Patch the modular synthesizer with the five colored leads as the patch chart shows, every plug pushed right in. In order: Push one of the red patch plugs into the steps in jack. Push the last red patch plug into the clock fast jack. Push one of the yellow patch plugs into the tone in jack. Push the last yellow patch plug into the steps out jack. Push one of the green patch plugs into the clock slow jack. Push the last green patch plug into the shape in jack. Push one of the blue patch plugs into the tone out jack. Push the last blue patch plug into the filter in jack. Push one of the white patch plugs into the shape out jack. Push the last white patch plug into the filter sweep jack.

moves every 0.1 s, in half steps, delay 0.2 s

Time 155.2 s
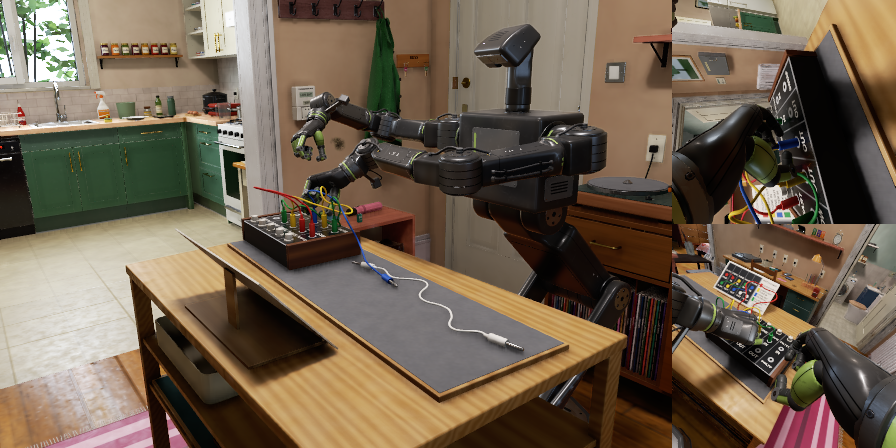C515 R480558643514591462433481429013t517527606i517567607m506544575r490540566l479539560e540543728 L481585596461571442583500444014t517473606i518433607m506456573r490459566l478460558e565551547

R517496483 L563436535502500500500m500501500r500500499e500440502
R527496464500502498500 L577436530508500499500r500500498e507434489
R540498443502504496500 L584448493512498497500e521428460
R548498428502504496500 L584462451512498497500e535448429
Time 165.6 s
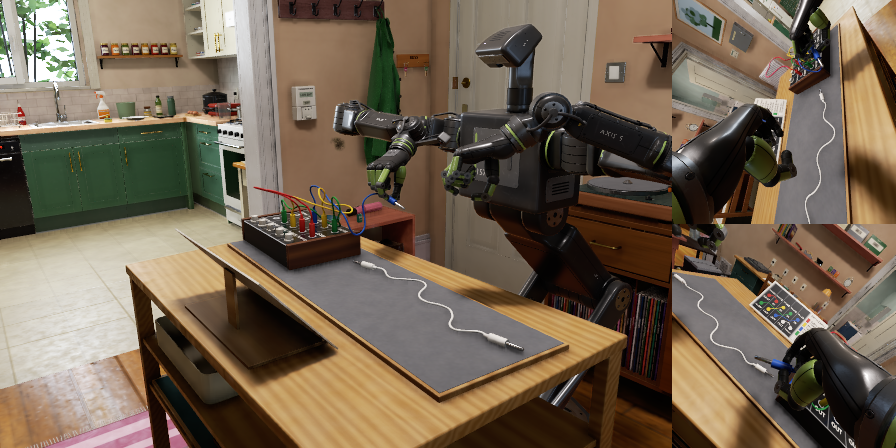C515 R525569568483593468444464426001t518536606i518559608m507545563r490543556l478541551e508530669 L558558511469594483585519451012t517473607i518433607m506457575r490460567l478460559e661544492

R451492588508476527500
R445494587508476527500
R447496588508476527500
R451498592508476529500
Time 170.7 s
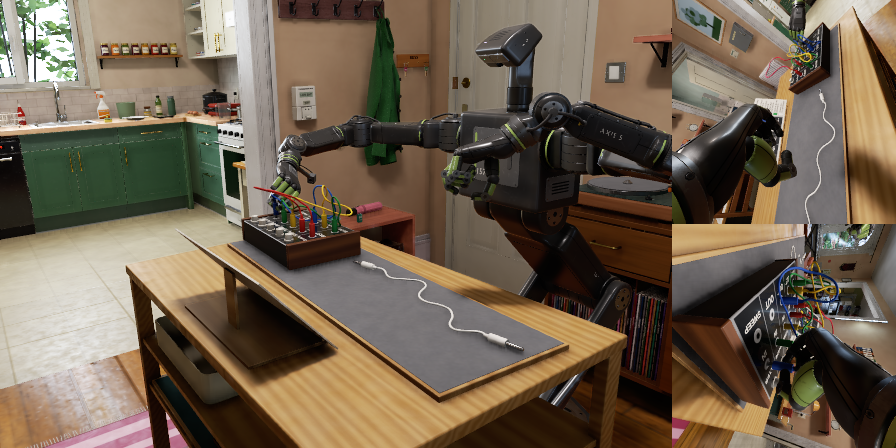C515 R452583609440568457557498418000t515537605i518559608m506545563r490543556l478541551e516544702 L558558511469594483585519451012t517473607i518433607m506457575r490460567l478460559e661544492

R496544498
R496538498
R496534498
R496534498
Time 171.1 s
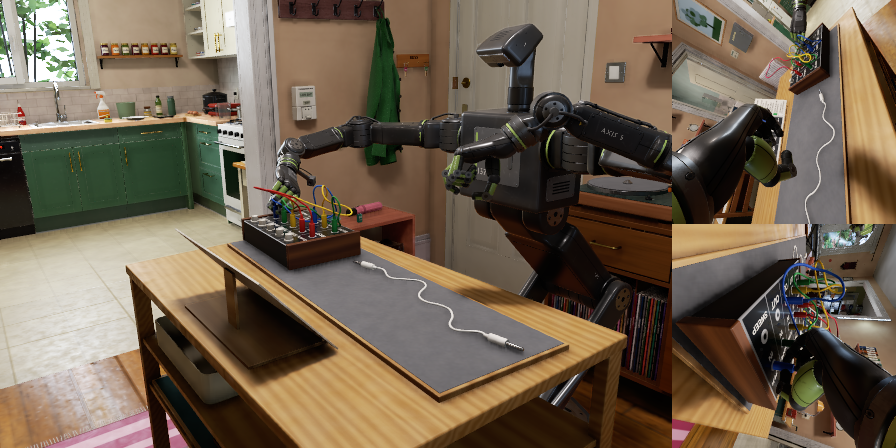C515 R452586609441568457557498418001t515536605i518560607m507545563r490543556l478541551e516545701 L559558511469593483585519451012t517473607i518433607m506457575r490460567l478460559e661544492

R496530498
R500516500
R502502502
R502500502
hold
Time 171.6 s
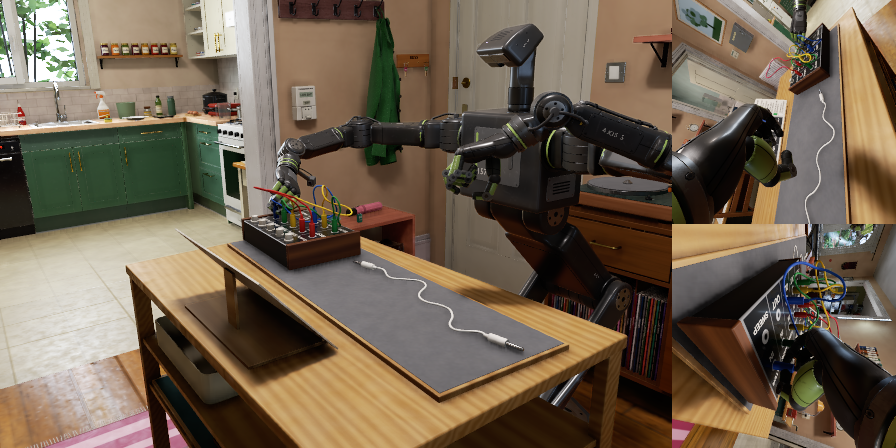C515 R452586609441569458557498418001t515536605i518559607m507545563r490543556l478541551e516545701 L559558511469593483585519451012t517473607i518433607m506457575r490460567l478460559e661544492

hold
Rt504517490 L493506509506492500500
R502500500t503512494i502488493m500500502r500499502l500500501 L479516518512482499500
Rt502501500i500499498m500499507r500498506l501498505 L468524529518476499500
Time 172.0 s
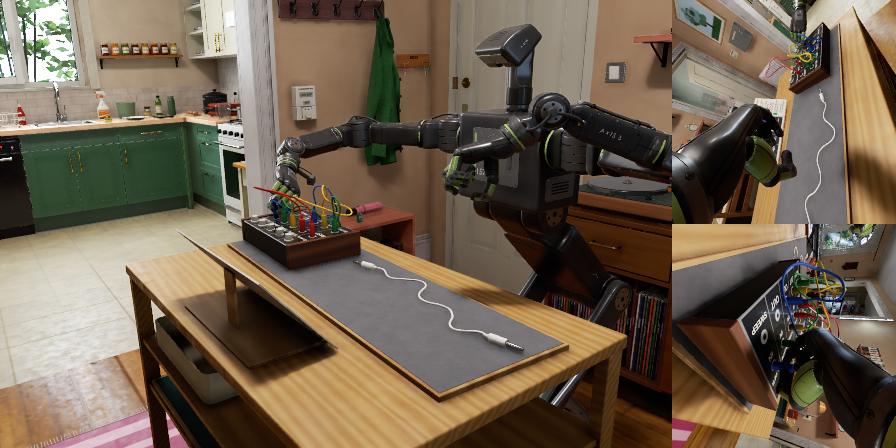C515 R452586609442569458557498418001t515536605i518559608m507545563r490543556l478541551e516544701 L558558511469594483585519451012t517473607i518433607m506457575r490460567l478460559e661544492

R502500502t502493502i499506500m500499507r500499506 L461530535522472498500
Rt501491502i499508500r500498508l501498507 L457534538524470498500
R502500500t501490502i499507501m500500505r500499507 L457534538524468500500
R506488504t500495500i499503501m500500505r500499505l500500503 L457534536524468500500
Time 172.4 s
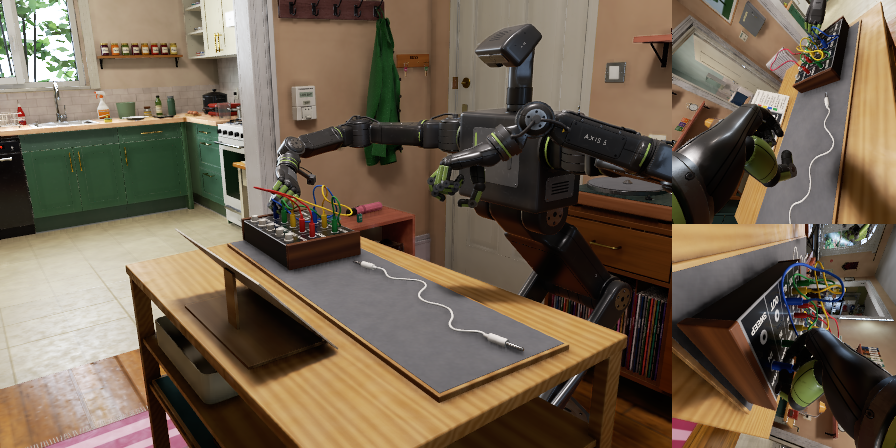C515 R453586610442570458557498418005t517533606i518563607m507543568r490541561l479539556e516544701 L550564517473596491593523471012t517473607i518433607m506457575r490460567l478460559e653546491

R515474509t500499499m499500505r499500504 L459534535524470500500
R525458516500504500500i500499500m499501505 L459534535524470500500e452510498
R538446525500508500500m500500502r500501500 L461536535524468500500e448514500
R551438538500510500500r500500499 L463534535522468500500
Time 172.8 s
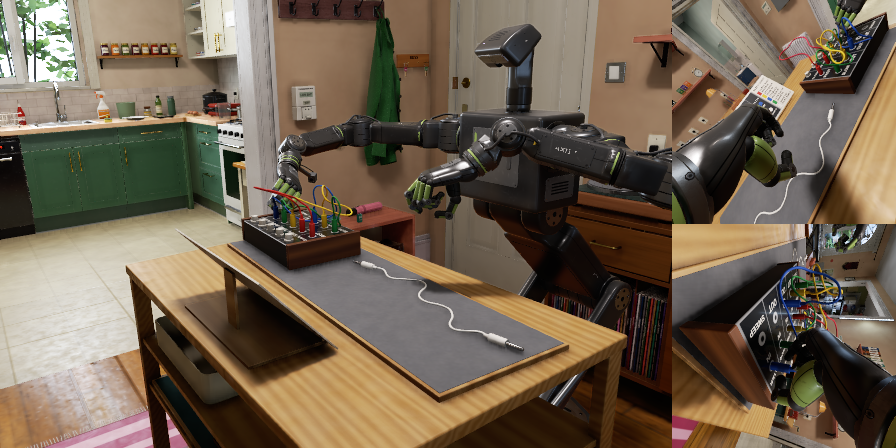C515 R454583611442570458557498418014t517526607i517567608m506543573r490540567l479539559e517543703 L542571525474597501596526494012t517473607i518433607m506457575r490460567l478460559e645548490

R558438550500512500500m500500499r500500498e547482560 L463538535522468498500
R551444564500514500500e555492566 L461536533524468498500
R540454577500516500500r500500499e559502562 L461538533524468500500
R531462588500516498500 L461542533524468500500
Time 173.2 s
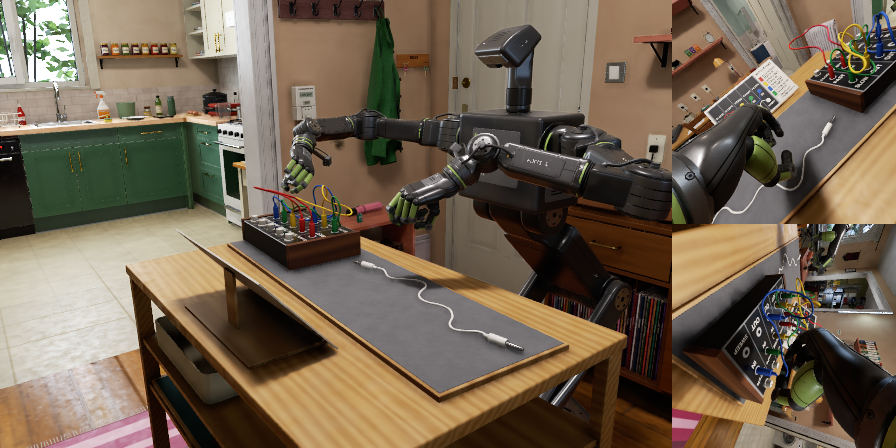C515 R463571619438569463550499414013t517527606i517567608m506543575r490540567l479539559e525539714 L533579533473596512595524521012t517473607i518433607m506457575r490460567l478460559e633552491

R527466590500514498500 L462542533524468500500
R523468592500514500500 L464542533522468498500
R519470589500514500500 L468542531522470498500
R516476573500512500500 L474542524524470500500
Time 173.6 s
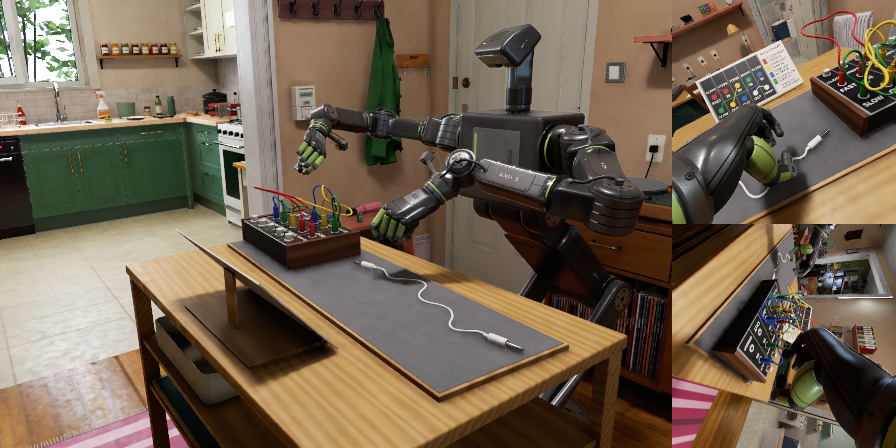C515 R470563637435570470540498408013t517527606i517567608m506544574r490540566l479539559e538542727 L524588540470593523587517547012t517473607i518433607m506457575r490460567l478460559e621560494

R512482551500510500500 L479538518522470500500
R508490525 L487530511516476501500
R503494508502502500500 L492522507512484499500
R502498498 L498510502506492500500
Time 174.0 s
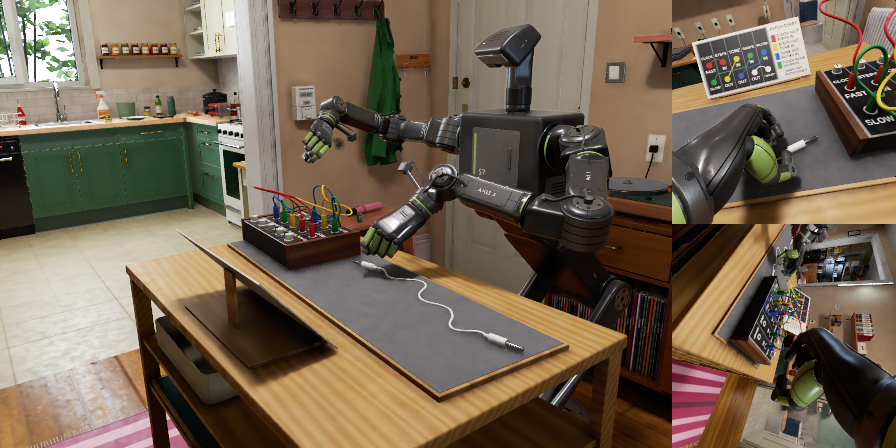C515 R474558654432569476531498405013t517527606i517567608m506544574r490540566l479539559e549546734 L517597546465588531574506567012t517473607i518433607m506457575r490460567l478460559e612569499

hold
hold
hold
hold
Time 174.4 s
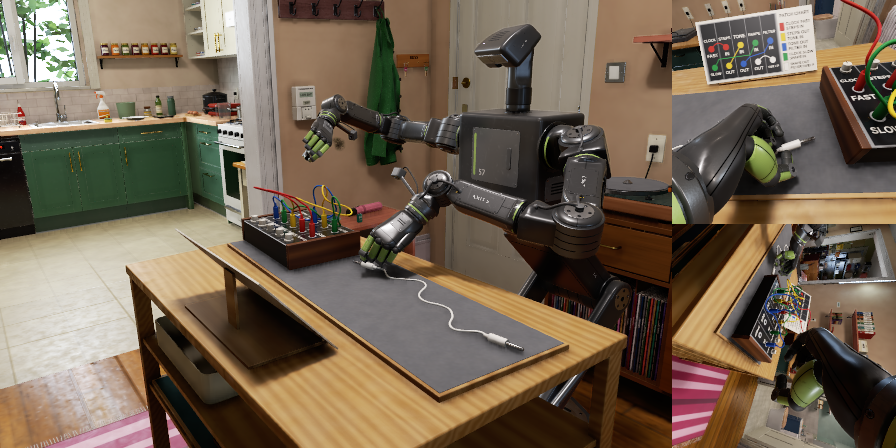C515 R474558655432570477530498405013t517527606i517567608m506544574r490540566l479539559e549547734 L516600547462587533568502573012t517473607i518433607m506457575r490460567l478460559e610572501

hold
hold
R502496498 L504498496
hold
R504496498
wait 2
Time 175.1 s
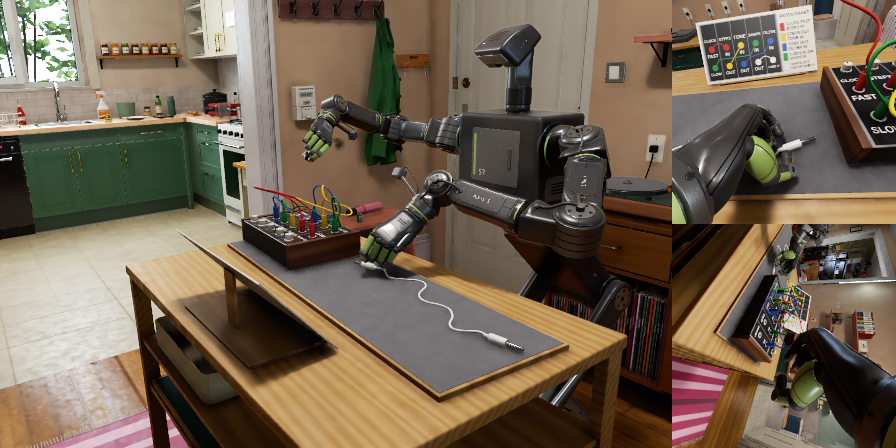C515 R474558655432570477530498405013t517527606i517567608m506544574r490540566l479539559e549547734 L516600547462587533569502573012t517473607i518433607m506457575r490460567l478460559e611572501

R502498500 L498504502
L494512504
L494518504
L496518502
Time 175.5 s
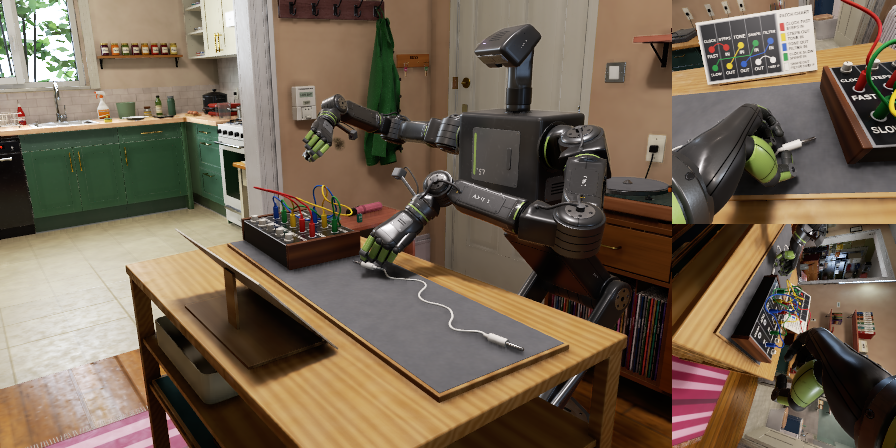C515 R474558655432570477530498405013t517527606i517567608m506544574r490540566l479539559e549547734 L516600547462587533569502573012t517473607i518433607m506457575r490460567l478460559e610572501

L498518500
L500516500t500495500i500505500
L502510500500500502500
L502506500
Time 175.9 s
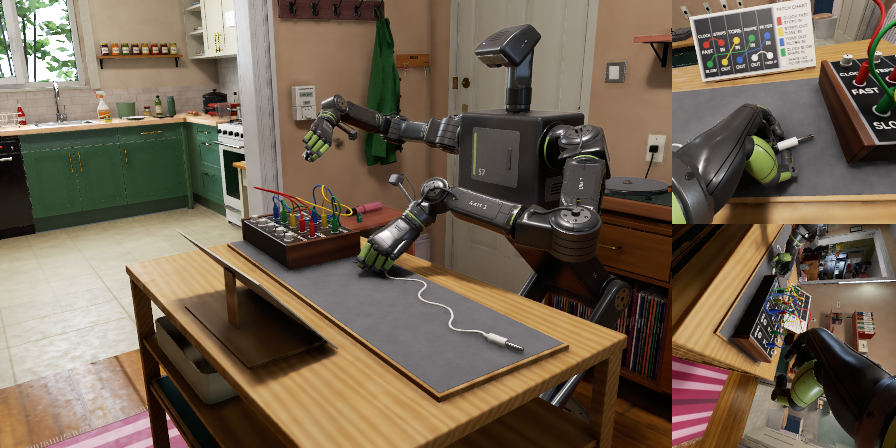C515 R474558655432570477530498405013t517527606i517567608m506544574r490540566l479539559e549547734 L514604548463587533569502573012t517473607i518433607m506457575r490460567l478460559e610574502

L502504498i501505500
Li501505500
Lt500498500i501505500
Lt500497500
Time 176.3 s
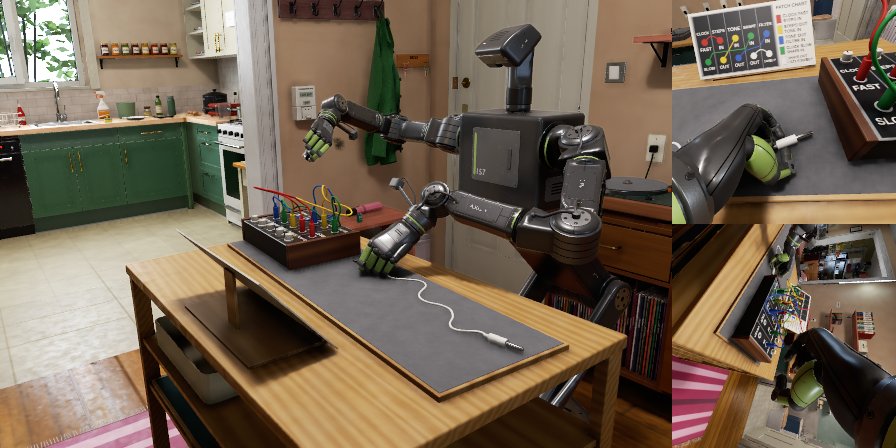C515 R474558655432570477530498405013t517527606i517567608m506544574r490540566l479539559e549547734 L514606548462586533569503573006t518468606i518438608m506457574r490460567l478460559e610575503

Lt500499500i500501500
Lt500496498i501505498m500500499r500500498
L502500498t500491496i501509495m500500497r500500497l501500498
L502488500498502500500t501488494i502512493r500500497
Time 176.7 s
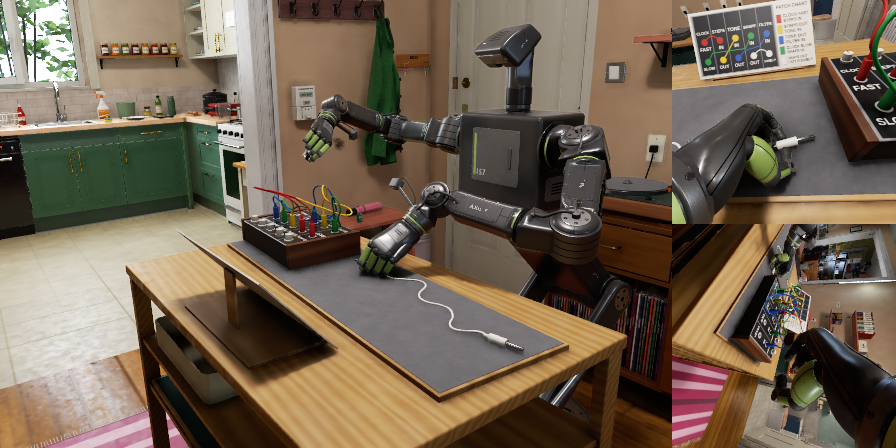C515 R474558655432570477530498405013t517527606i517567608m506544574r490540566l479539559e549547734 L514606548462586533569503573003t518468607i519442608m506457574r490460567l478460559e610575503

L502470502496504500500t501488494m500500497r500500497l501499497e492480495
L504450504490508499500t500492496i501508496m500500497r500500497e483464493
L508434505482512497500t500495498i501505498m500500497r500500497l500500498
L513422513474518498500m500500497r500500497l500500498
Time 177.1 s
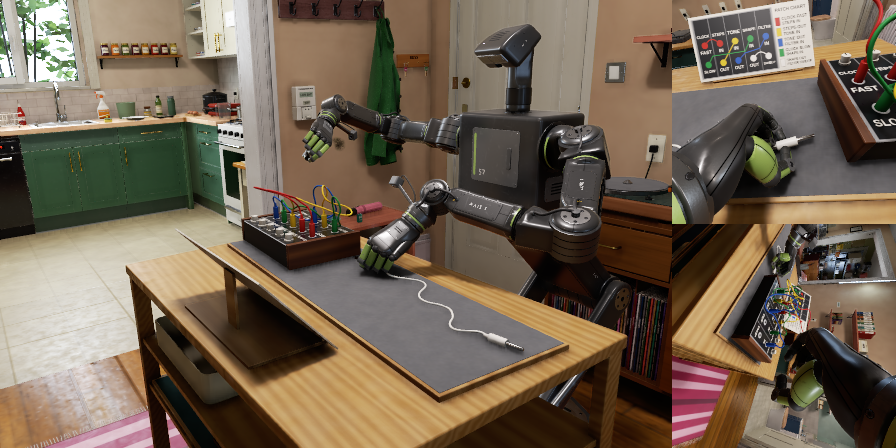C515 R474558655432570477530498405013t517527606i517567608m506544574r490540566l479539559e549547734 L514603548462587532570504572001t518466606i519443607m506457571r490460563l479460557e610573502

L518418521470520498500m500500497r500500497l500500498
L526422528470520498500m500500497l500499498
L533428534470522496500m500500497r500499497l500499498e474442502
L540434543470522496500
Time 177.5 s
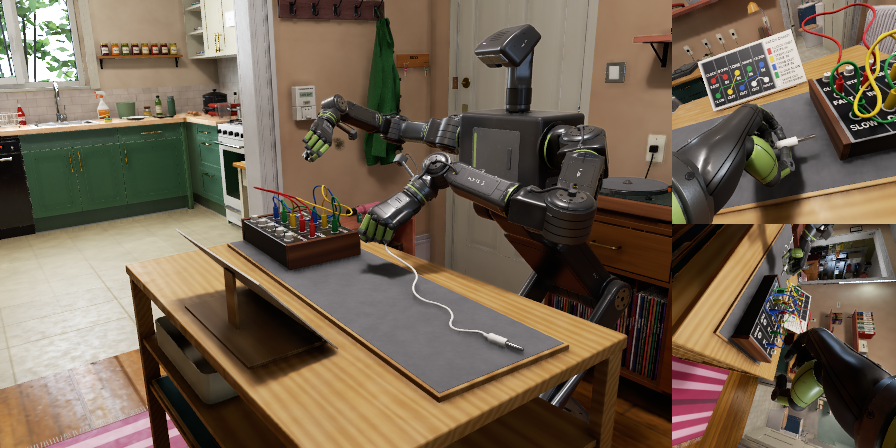C515 R474558655432570477530498405013t517527606i517567608m506544574r490540566l479539559e549547734 L517588550467592520578515561002t518466606i519443608m506457567r490460560l479460554e605563501

L538442553470522496500t500494497i501506497m500499498l500499498
L523456566470520496500m500499498r499499499
L506464576468520497500t501493496i501507496
L490472581468522499500t501494497i501506497m500499499r499498499e426454558
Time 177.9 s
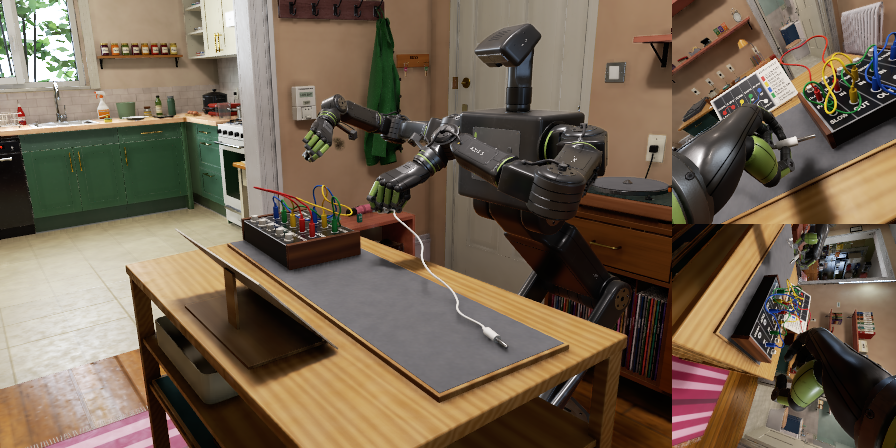C515 R474558655432570477530498405013t517527606i517567608m506544574r490540566l479539559e549546734 L524574559470595503586525544002t518466606i519443608m506456564r491459557l478459552e598552503

L480480582470522498500t501495497e431456566
Re500504500 L472486578470520498500e435460571
L468492577470520498500e442464575
L466496577470522496500e448470578
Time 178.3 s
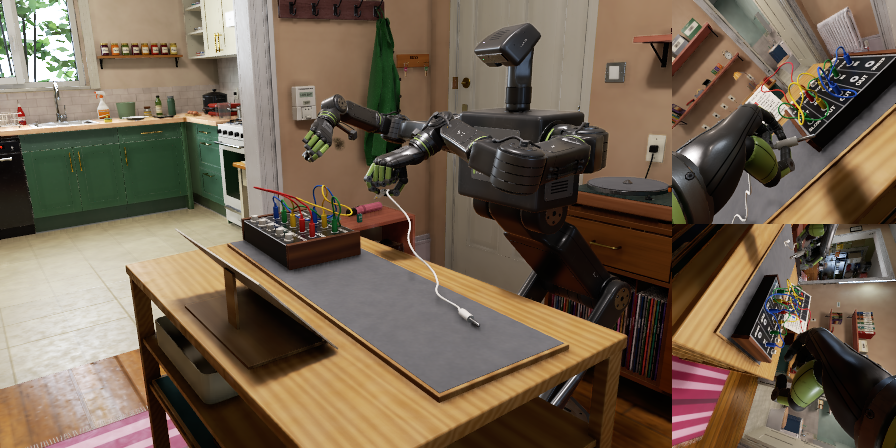C515 R474558655432570477530498405013t517527606i517567608m506544574r490540566l479539559e549546734 L523569575471595485592532523002t518466606i519443608m506455563r490458556l478458551e583543515

L462494577470522498500t500494497e454466582
L460498575470522498500t500495498e462460581
L460498573470520498500t500494497i500507496e468462583
L460500571470522498500t501492496i501508495e473474584
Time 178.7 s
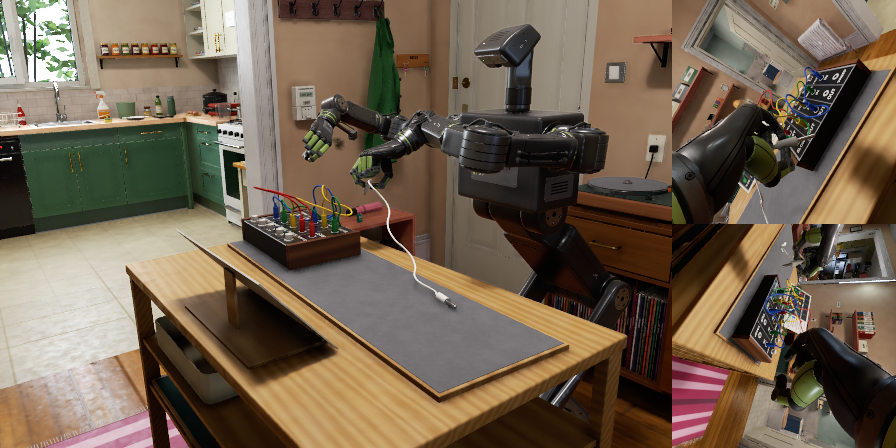C515 R474558655432570477530498405013t517527606i517567608m506544574r490540566l479539559e549547734 L515568592469590468595532500002t518466606i519443608m506455563r490458556l478458551e572535532

L455500570472522498500t501491495i502509495e477484584
L451500566472522498500t501490495i502510495e482488580
L446504558470522498500t501489494i502511494e486494577
L441508535470522500500t501488494e486520557
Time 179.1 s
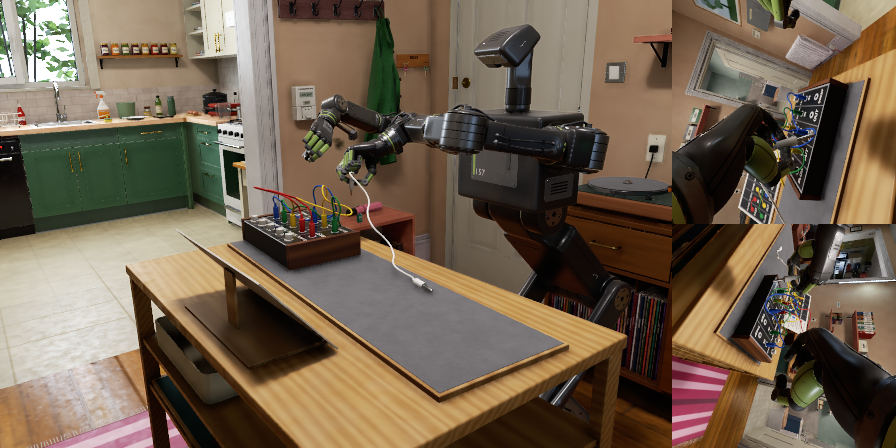C515 R474558655432570477530498405013t517527606i517567608m506544574r490540566l479539559e549547734 L505568607465581453594528478002t518466606i519443608m506455563r490458556l478458551e566529549

L435512509470522500500e488542531
L432518481472522498500e491554509
L433522463472522498500e494556494
L441522459470522498500e497544490
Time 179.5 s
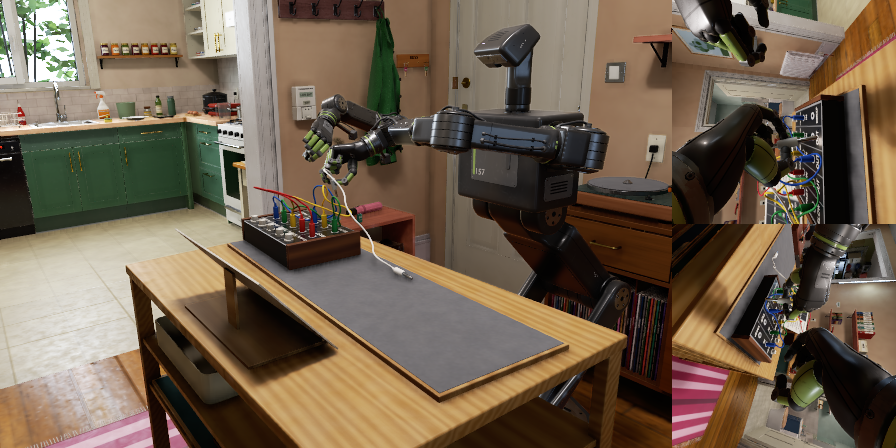C515 R474558655432570477530498405013t517527606i517567608m506544574r490540566l479539559e549546734 L491570615458569442589519458002t518466606i522444608m506455563r490458556l478458551e563532561

L453520466470522498500e499534492
L466516475474518498500e500532496
L476510482482514499500t502490494i498510494
L489504491490508501500t502494497i497506497
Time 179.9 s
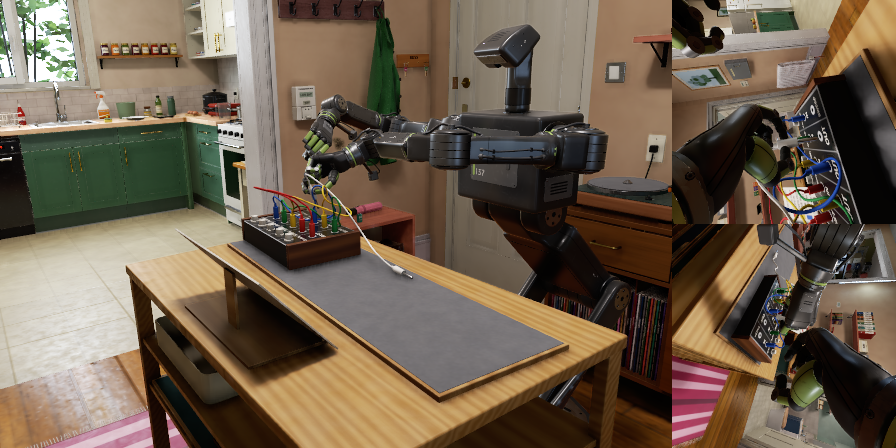C515 R474558654432570477530498405013t517527606i517567608m506544574r490540566l479539559e549547734 L478574608449556435581506442002t518466607i523444608m506455563r490458556l478458551e562541560

Lt502495497i498505497
Li500505498
hold
hold
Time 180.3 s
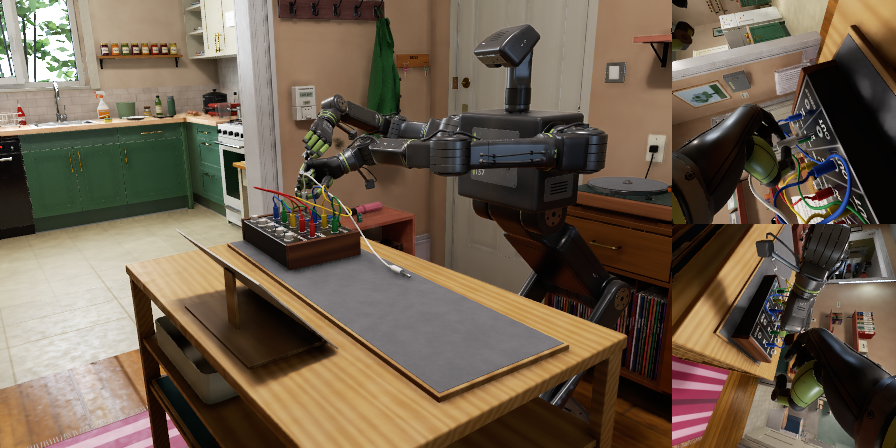C515 R474558655432570477530498405013t517527606i517567608m506544574r490540566l479539559e549547734 L474575606445550433577500436002t519466607i518443608m506455563r490458556l478458551e562543559

Re502502500 L502502498492500507500e499516508
L502506500487500513500e501530508
L502510502491500509500
L502508500496500504500
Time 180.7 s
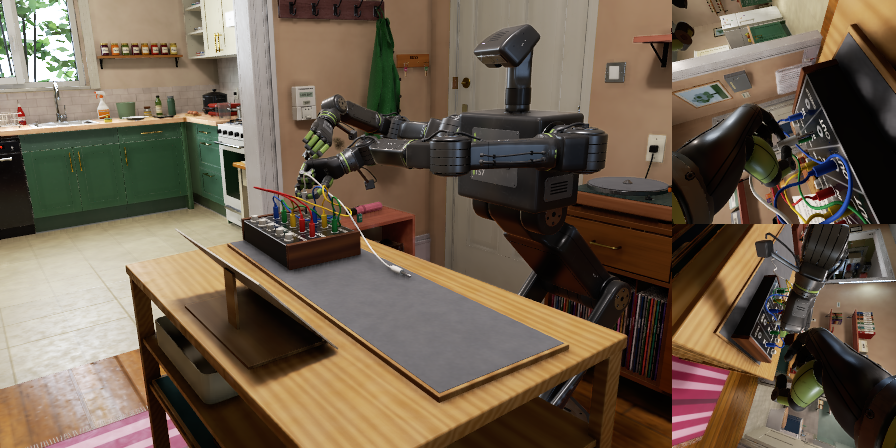C515 R474558655432570477530498405013t517527606i517567608m506544574r490540566l479539559e549547734 L474575606444548432577500437002t520466606i518443608m506455563r490458556l478458551e562545560

L502510498e499516508
L504510498e500522504
L504512498e499524508
L502510500e501522508
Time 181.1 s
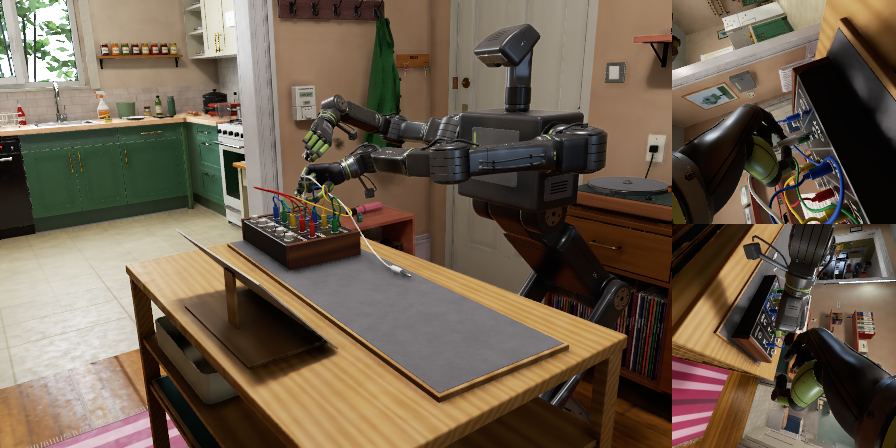C515 R474558655432570477530498405013t517527606i517567608m506544574r490540566l479539559e549547734 L474578606442542430577501436002t520466606i518443608m506455563r490458556l478458551e563550560

L502506500
Lt499495498i501506496
hold
hold
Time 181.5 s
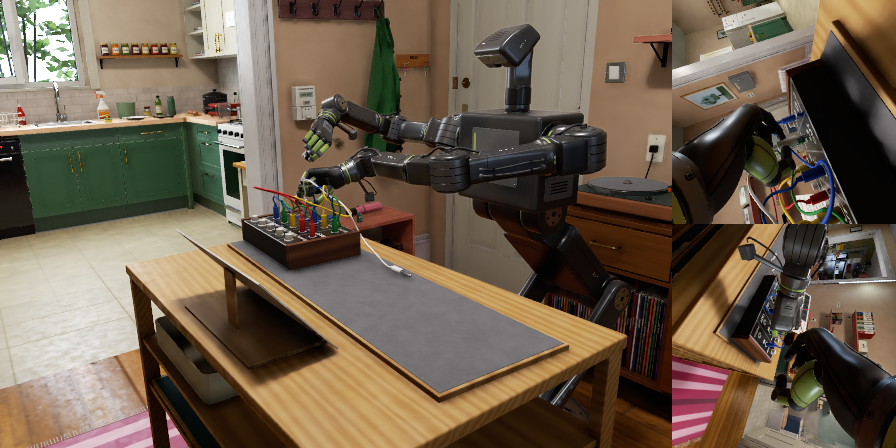C515 R474558655432570477530498405013t517527606i517567608m506544574r490540566l479539559e549547734 L474580606442542430577501437002t519466606i518443609m506455563r490458556l478458551e563553560

L502500500509500491500t500493497i502508496
L502504498521500484500i502509495
L502508498524500480500t501492496
L502512498524500480500t501491496i501510495e502494494
